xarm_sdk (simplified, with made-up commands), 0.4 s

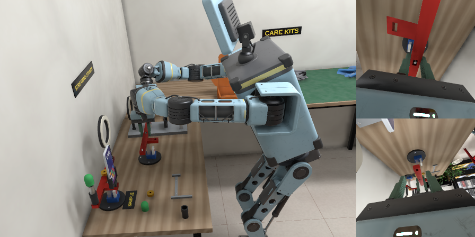R 582 -204 1011, 0 65 -76, -100 0 -1, 52. L 579 -14 957, 0 -1 -100, 100 0 0, 26. Base. Camera 342 1261 1703, 5 -88 -47, -100 -1 -9
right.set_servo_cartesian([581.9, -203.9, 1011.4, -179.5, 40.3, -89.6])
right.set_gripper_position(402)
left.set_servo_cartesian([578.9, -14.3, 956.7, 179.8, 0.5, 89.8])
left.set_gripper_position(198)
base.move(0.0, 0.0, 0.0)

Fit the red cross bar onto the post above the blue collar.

right.set_servo_cartesian([581.7, -203.8, 1011.5, -179.5, 40.3, -89.6])
left.set_servo_cartesian([578.4, -13.4, 947.2, 179.7, 0.3, 89.8])
left.set_gripper_position(3)
base.move(0.1, -0.1, 0.0)
